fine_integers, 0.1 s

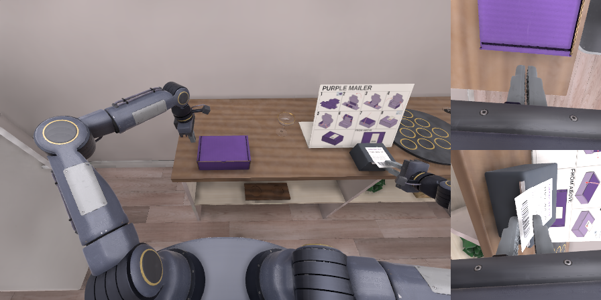R 449 -675 888, 83 0 -56, 56 0 83, 17. L 555 138 937, 0 -10 -99, -100 -1 0, 2. Base. Head 0 52. Camera 48 -2 1510, 61 0 -79, 0 -100 0
44923,-67505,88827,16248,16326,8706,1689,55451,13796,93651,21798,-21576,1153,237,0,0,0,-3,9081

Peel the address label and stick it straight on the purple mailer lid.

44908,-67510,88830,16242,16316,8700,0,55462,13801,93639,21793,-21569,1162,619,-4,-11,4,-18,9081
